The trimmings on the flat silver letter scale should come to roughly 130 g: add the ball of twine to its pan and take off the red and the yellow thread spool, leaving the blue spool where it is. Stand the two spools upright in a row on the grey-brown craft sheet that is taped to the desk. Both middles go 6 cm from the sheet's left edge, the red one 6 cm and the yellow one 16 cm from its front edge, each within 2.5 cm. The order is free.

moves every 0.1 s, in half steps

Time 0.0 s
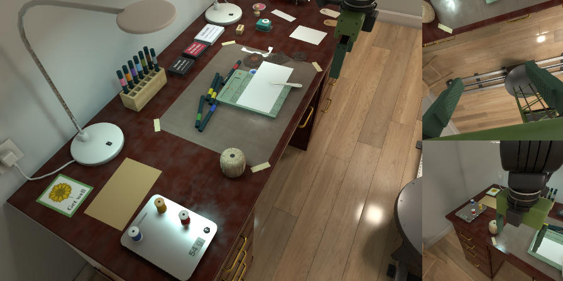C551 R571626416500600500549500587104e629463410

hold
R493508505
R482520516
R465538528
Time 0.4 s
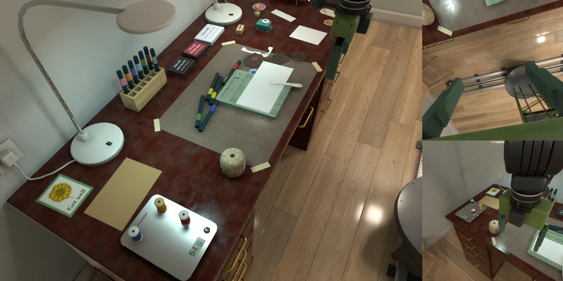C551 R569628417500600500549500587104e627465411

R449556540
R440566547
R436572553
R434572553
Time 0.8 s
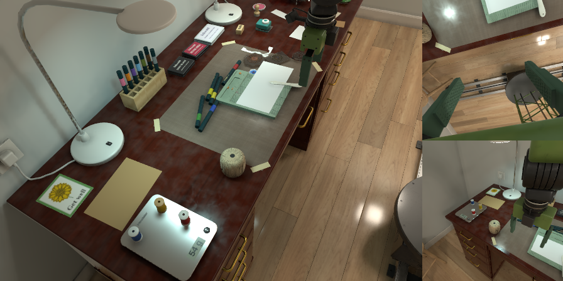C551 R555644429500600500549500587104e612477419

R434572553
R436572553
R436572553
R433574555
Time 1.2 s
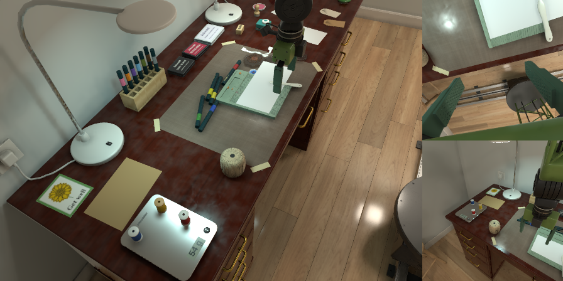C551 R541660441501600500549500587104e597493428

R434572553
R436570553
R438568551
R447558542
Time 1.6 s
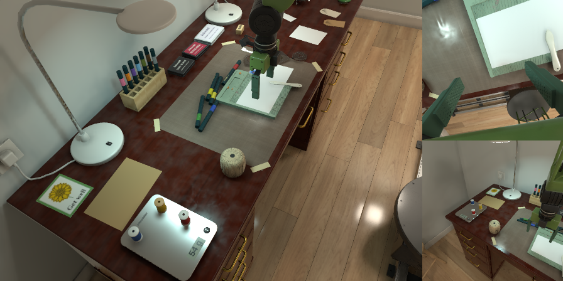C551 R529673451501600500549500587104e585510437

R462540530
R478522518
hold
hold
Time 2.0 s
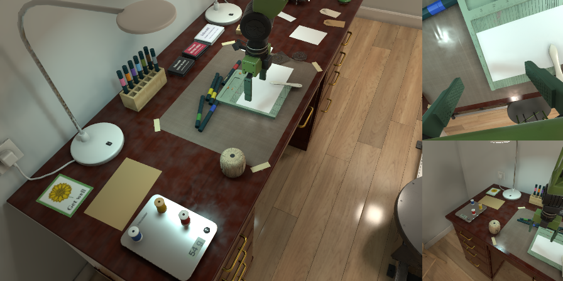C551 R523679455500600500549500587104e581517440

hold
hold
B500503501
B500510503
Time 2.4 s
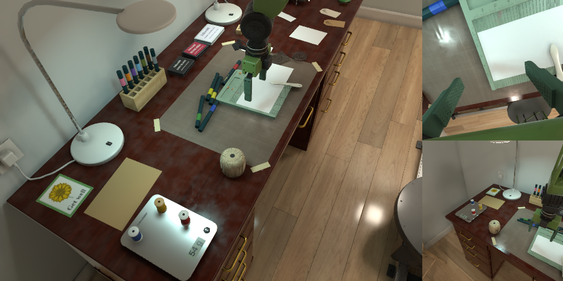C551 R523679454500600500549500587104e581517439

B500520505
B500530508
B501539511
B501546513
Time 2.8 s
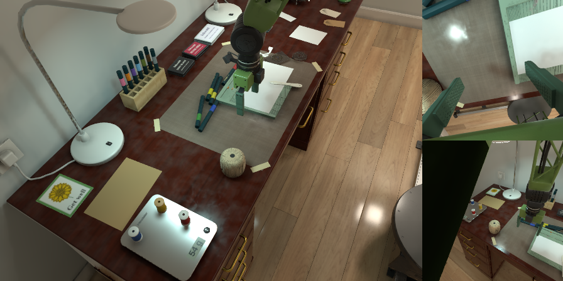C551 R514679436500600500547500588104e574517425

B501553515
B502558516
B503561517
B504562518
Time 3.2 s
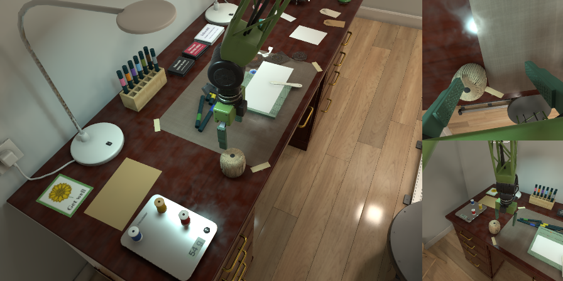C551 R499679403500600500542500591104e560517396

B505562518
B506561517
B506558517
B506554516
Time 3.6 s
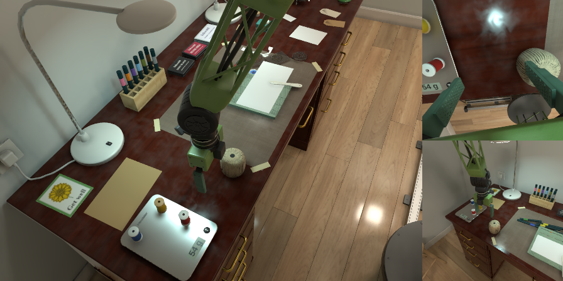C551 R485679372500600500538500593104e545517364

B506548514
B506540511
B505531509
B503523507
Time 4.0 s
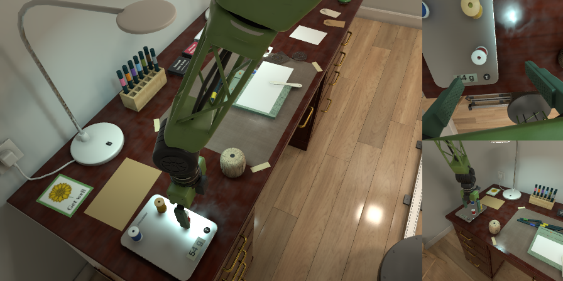C551 R474679347500600500534500594104e535517342

B502514504
hold
hold
hold
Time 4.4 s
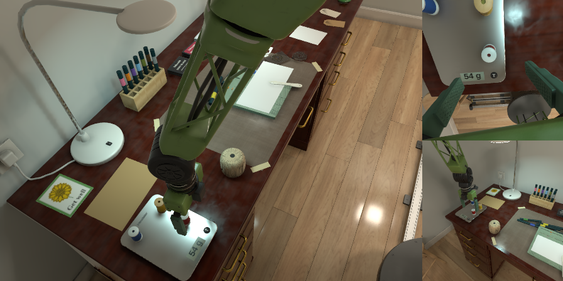C551 R473679344500600500534500594104e533517338

hold
hold
hold
R492512503500500500475
R481526506500500500460
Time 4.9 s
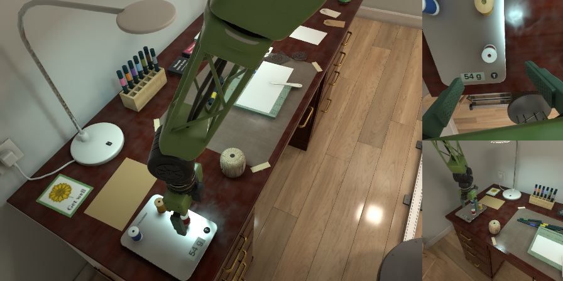C551 R473679344500600500534500594104e532518338

R473546509
R473558509
R481558506
R492550503
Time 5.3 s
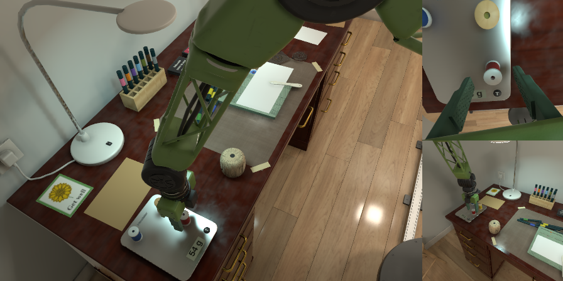C551 R468690346500600500534500594064e526529340

R498536502
R500528500
R500514500
R500504500
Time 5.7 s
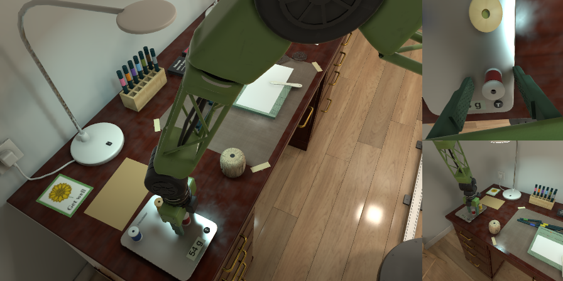C551 R467697346500600500534500594064e524534340

hold
R500500500500500500460
R500500500500500500460
R500500500500500500460
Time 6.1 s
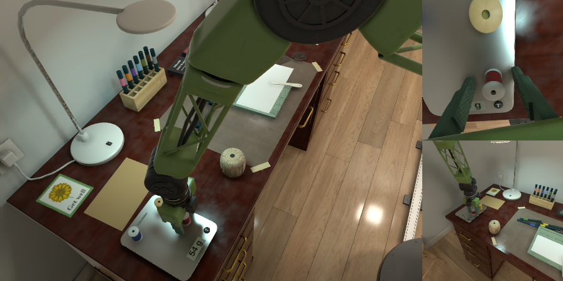C551 R467697346500600500534500594054e524534340

R500500500500500500460
R500500500500500500460
hold
hold
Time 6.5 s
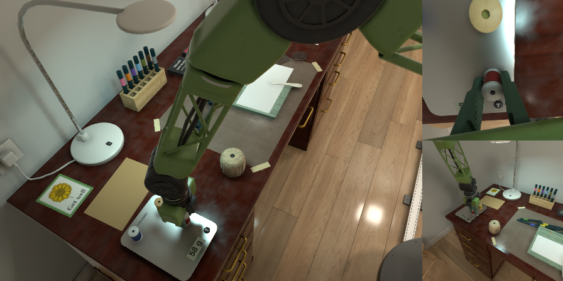C551 R467697346500600500534500594026e524533340

hold
hold
hold
R500482500
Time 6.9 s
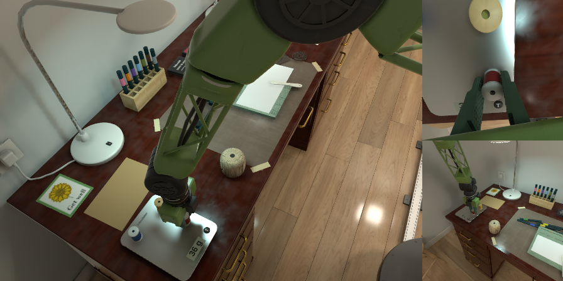C551 R467697346500600500534500594026e524533340

R504462502
R516440518
R530432538
R547442560
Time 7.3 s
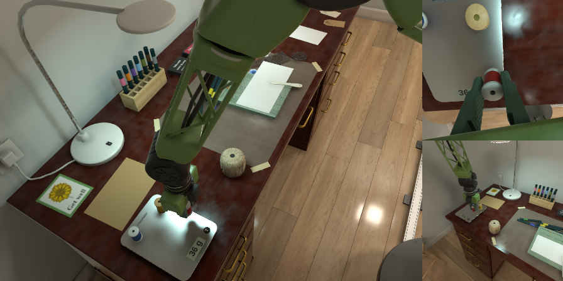C551 R470686350500600500534500594026e530523343

R560462575
R565480582
R569486584
R569490584
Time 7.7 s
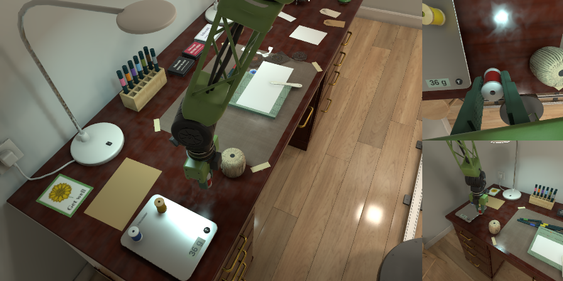C551 R485680367500600500534500594026e537514356

R569492584
R567492584
R567488584
R569490582
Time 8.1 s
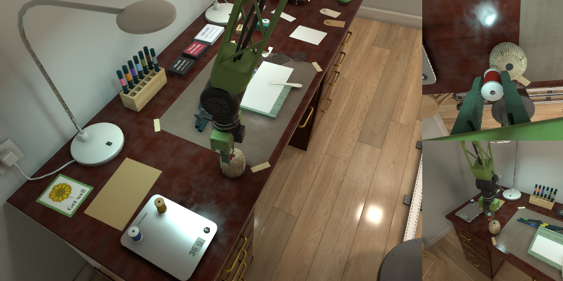C551 R498678383500600500534500594026e545509370

R567496582
R565510582
R560530575
R544560555
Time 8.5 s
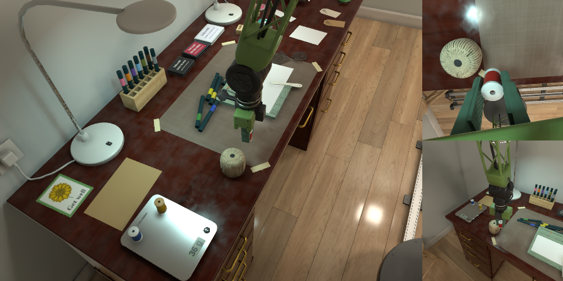C551 R514680403500600500534500594026e551509385

R528578533
R512570516
R504548504
R500524500
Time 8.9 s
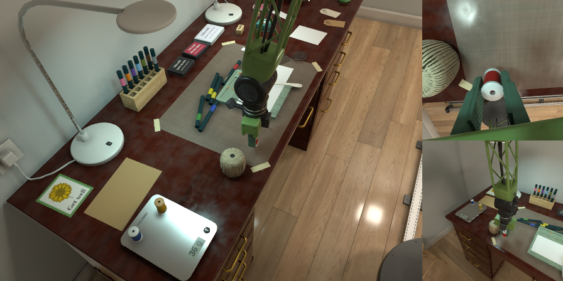C551 R518694408500600500534500594026e547520392

hold
hold
hold
R500518500
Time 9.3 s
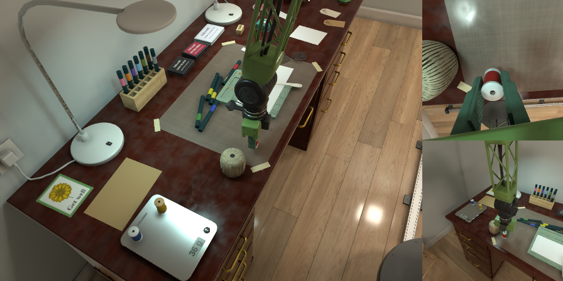C551 R518695408500600500534500594026e546521393

R500532498
R500532500
R500520500
R500510500
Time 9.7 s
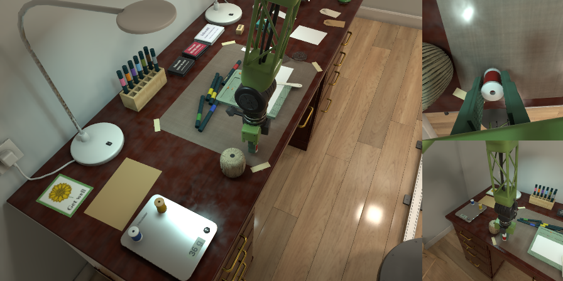C551 R518701407500600500534500594026e544526394

hold
R500500500
hold
R500500500500500500537
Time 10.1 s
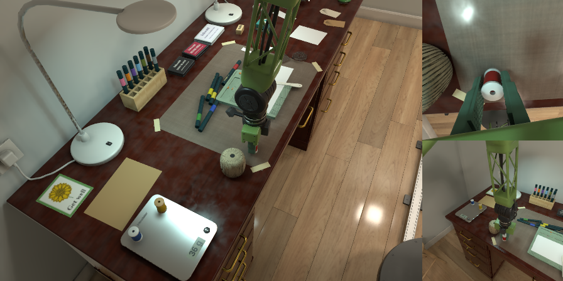C551 R518702407500600500534500594026e544527394

hold
hold
hold
hold
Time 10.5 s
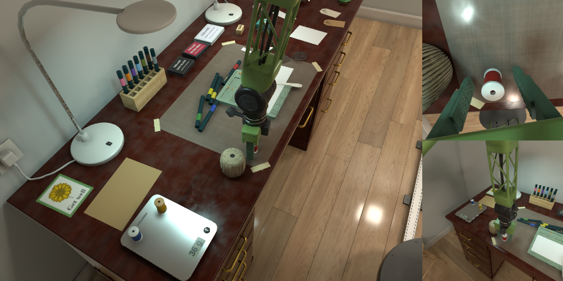C551 R518702407500600500534500594063e544527394

hold
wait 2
R500482500
R500458500500500500505
R500430500
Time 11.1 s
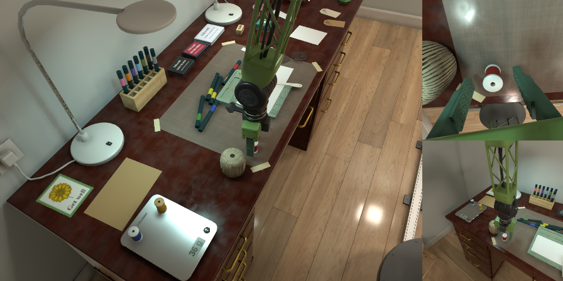C551 R518695407500600500534500594067e546523393

R498414496500500500525
R493408477
R483416452500500500528
R474442431
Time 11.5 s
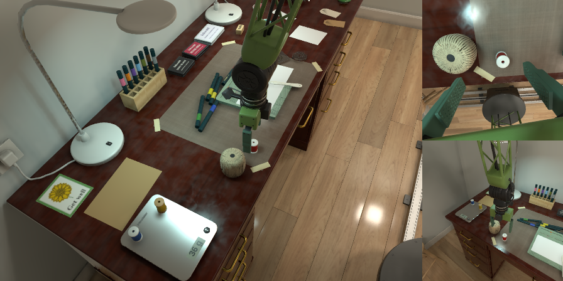C551 R515677400499600500534500594103e553507385

R473468420
R478486431
R484494450
R491498475
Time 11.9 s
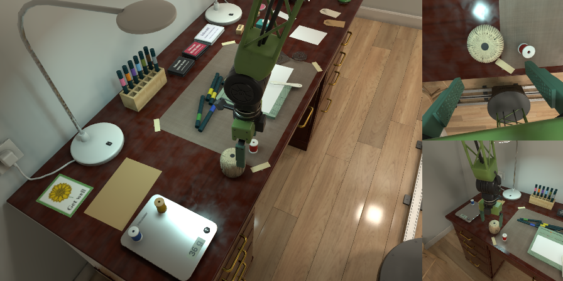C551 R511674387500600500534500594104e551503372

hold
hold
hold
hold
R487514505
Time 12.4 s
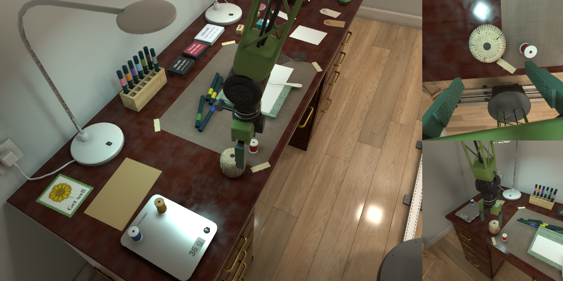C551 R511674387500600500534500594104e551503372

R473532509
R458560513
R454578515
R469584510
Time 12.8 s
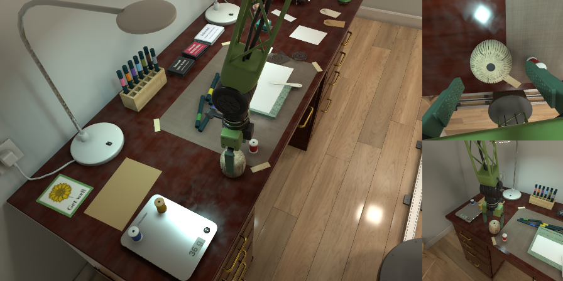C551 R503686389500600500534500594104e543515375

R488576503500500500500
R498556500
R498538500
R500518500
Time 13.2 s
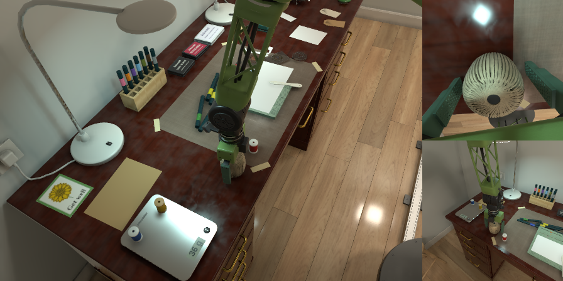C551 R501699390501600500534500594104e536526377

hold
hold
R500500500500500500460
R500500500500500500460
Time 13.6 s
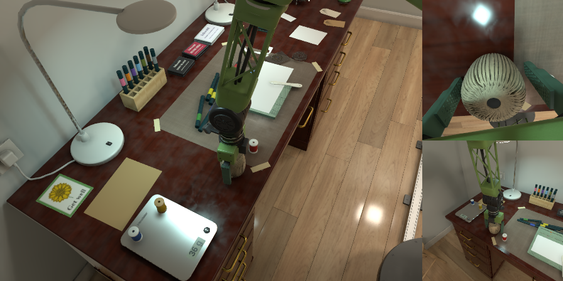C551 R501699390500600500534500594095e536527377

R500500500500500500460
R500500500500500500460
R500500500500500500460
R500500500500500500490
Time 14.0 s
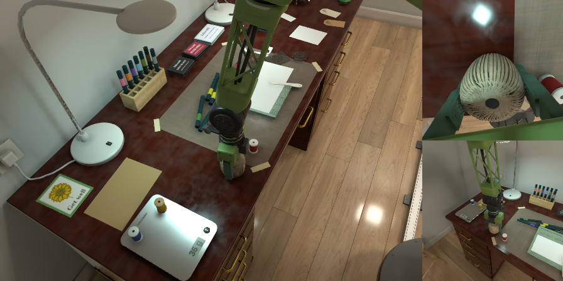C551 R501699390500600500534500594071e536527377

R500500500500500500490
R500500500500500500490
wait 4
R500482500
R498462498
R486440484
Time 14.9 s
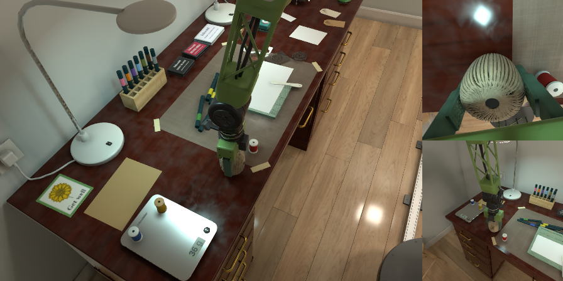C551 R501694389500600500534500594071e538523376

R472432467
R456442447
R443458433
R434474424
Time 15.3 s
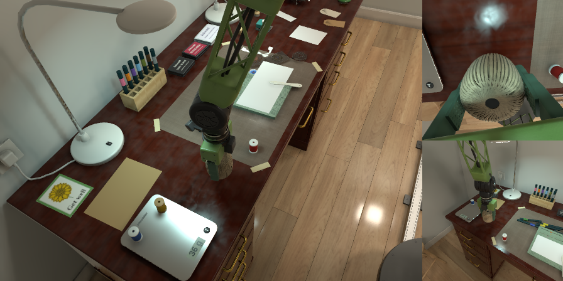C551 R492683379500600500534500594071e539515365

R433482422
R433488422
R433488422
R433486420
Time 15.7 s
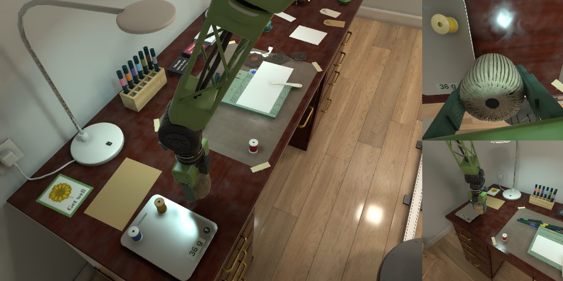C551 R475679360501600500534500594071e535517351

R433488420
R433494422
R434500424
R442522431
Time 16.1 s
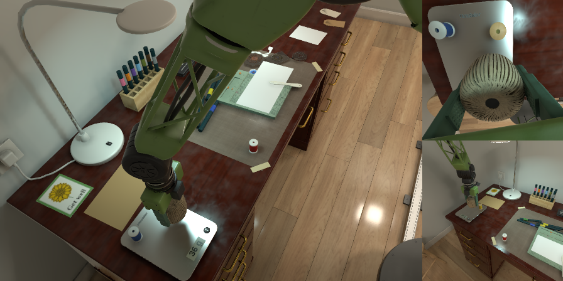C551 R460679343501600500534500594071e530522338

R454542444
R471550469
R489540487
R498522498
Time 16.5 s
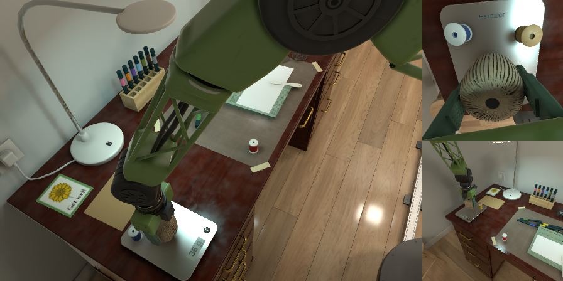C551 R455688337501600500534500594071e524532333

R500506500
hold
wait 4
R502500502
hold
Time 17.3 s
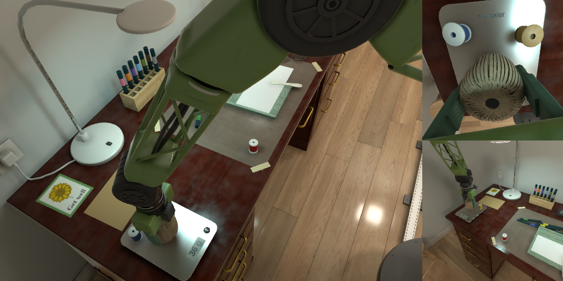C551 R455689337500600500534500594071e524533333

hold
hold
R500514500
R500530500
